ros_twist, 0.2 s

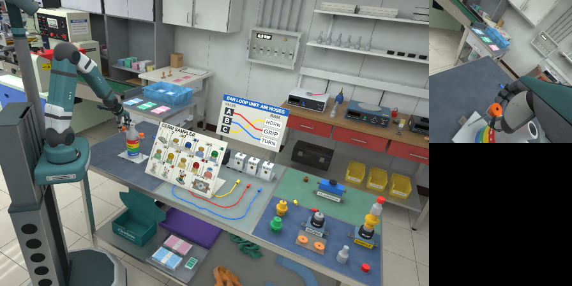R 318 371 1035, -2 2 -100, 63 78 1, 32, tips 14 23 125, 24 70 125, 6 70 125. Base. Camera 334 -1233 1786, 29 83 -47, 95 -29 9

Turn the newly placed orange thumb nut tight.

twist: {linear: {x: -0.006, y: -0.002, z: -0.002}, angular: {x: -0.40, y: -0.65, z: 1.04}}
gripper: {position: 0.032}
thumb: {thumb_x: 0.000, thumb_y: 0.000, thumb_z: 0.000}
index: {index_x: 0.000, index_y: 0.005, index_z: 0.000}
middle: {middle_x: 0.000, middle_y: 0.000, middle_z: 0.000}
cmd_vel: {linear: {x: 0.000, y: 0.000}, angular: {z: 0.00}}
